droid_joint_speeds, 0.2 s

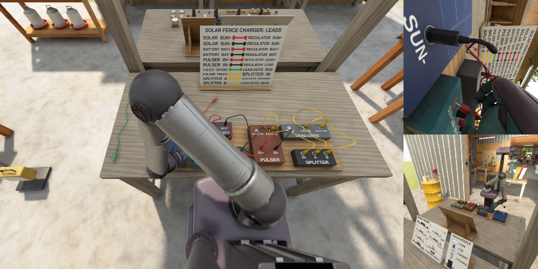R joints -57 54 13 118 113 -76 -70, 295 152 927, 0 -82 -58, 100 -2 2, 0, tips 18 36 105, 18 57 108, 6 45 63, -10 43 56, -22 42 51. Torso joints 777. Base. Head 0 62. Camera 6 156 1643, 47 0 -88, 0 -100 0

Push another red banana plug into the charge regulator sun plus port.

[-0.01, 0.03, 0.02, -0.10, 0.03, -0.05, -0.06, 1.00, 0.000, 0.000, 0.000, 0.000, 0.000, 0.000, 0.000, 0.000, 0.000, 0.000, 0.000, 0.000, 0.000, 0.000, 0.000, 0.000, 0.000, 0.000, 0.00, 0.00, 0.00]
